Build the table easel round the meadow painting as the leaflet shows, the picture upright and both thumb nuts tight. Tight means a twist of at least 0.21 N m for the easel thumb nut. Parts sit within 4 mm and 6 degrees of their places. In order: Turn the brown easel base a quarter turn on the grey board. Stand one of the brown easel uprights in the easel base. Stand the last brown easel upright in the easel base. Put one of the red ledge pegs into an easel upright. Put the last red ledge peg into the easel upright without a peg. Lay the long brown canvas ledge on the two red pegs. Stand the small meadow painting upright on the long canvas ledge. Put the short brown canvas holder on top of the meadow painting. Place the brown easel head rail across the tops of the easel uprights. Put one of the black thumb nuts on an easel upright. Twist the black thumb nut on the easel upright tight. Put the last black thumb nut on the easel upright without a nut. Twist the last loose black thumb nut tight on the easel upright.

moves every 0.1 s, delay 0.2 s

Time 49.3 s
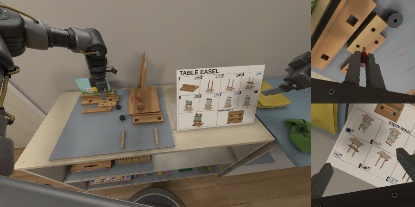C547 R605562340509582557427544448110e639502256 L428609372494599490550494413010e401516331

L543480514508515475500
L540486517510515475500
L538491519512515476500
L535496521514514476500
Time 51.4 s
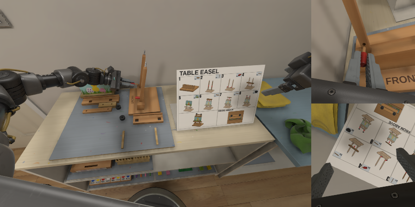C547 R605562340509582557427544448110e639502255 L465608398589539523500549413010e377557325

L506500500
L506501500500499501500
L506501501
L506501501
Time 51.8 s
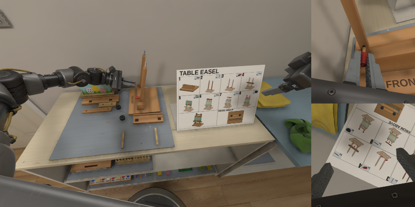C547 R605562340509582557427544448110e639502255 L467608398589540523501549413010e378557326

L507501501
L507501500
L506501500
L506501500
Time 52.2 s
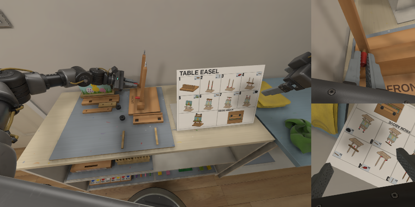C547 R605562340509582557427544448110e639502255 L470608398588540523501549413010e380557327

L506501500
L505501500
hold
L501500500
